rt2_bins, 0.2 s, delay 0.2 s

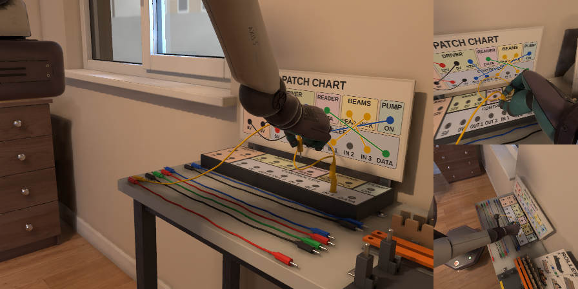R 587 -190 128, 44 52 -73, 86 -49 17, 1, tips 15 35 124, 16 58 126, 7 44 67, -10 42 59, -22 41 53. Base. Camera -98 -701 332, 64 73 -25, 75 -66 1

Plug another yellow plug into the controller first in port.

0 129 128 116 131 133 125 255 128 129 127 128 127 127 128 128 127 128 128 128 129 128 127 128 128 128
